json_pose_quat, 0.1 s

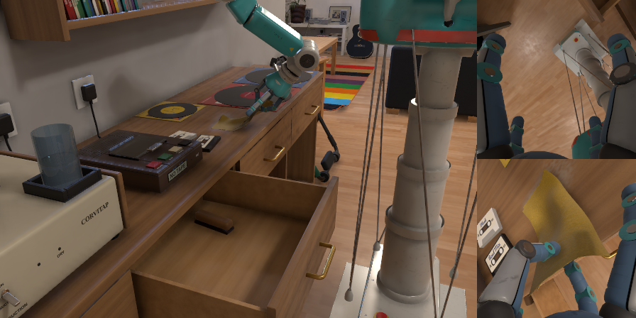R 110 -483 241, 0 -67 -74, 0 74 -67, 0, tips 0 -4 120, 84 0 117, 0 10 120, -89 0 115. L 418 -27 605, 0 0 -100, 0 -100 0, 126, tips 0 73 123, 73 0 123, 0 -73 123, -73 0 123. Camera 1247 -38 623, -83 -38 -42, -40 92 -3
{"right": {"position": [0.110, -0.483, 0.241], "rotation": [0.001, 0.002, 0.933, -0.360], "gripper": 0.000, "thumb": [0.000, -0.004, 0.120], "index": [0.084, 0.000, 0.117], "middle": [0.000, 0.010, 0.120], "ring": [-0.089, 0.000, 0.115]}, "left": {"position": [0.418, -0.027, 0.605], "rotation": [0.000, -1.000, 0.000, 0.002], "gripper": 0.126, "thumb": [0.000, 0.073, 0.123], "index": [0.073, 0.000, 0.123], "middle": [0.000, -0.073, 0.123], "ring": [-0.073, 0.000, 0.123]}}

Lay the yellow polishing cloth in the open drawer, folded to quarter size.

{"right": {"position": [0.112, -0.494, 0.264], "rotation": [0.004, 0.003, 0.960, -0.281], "thumb": [0.000, 0.008, 0.113], "index": [0.083, 0.000, 0.118], "middle": [0.000, -0.003, 0.113]}}
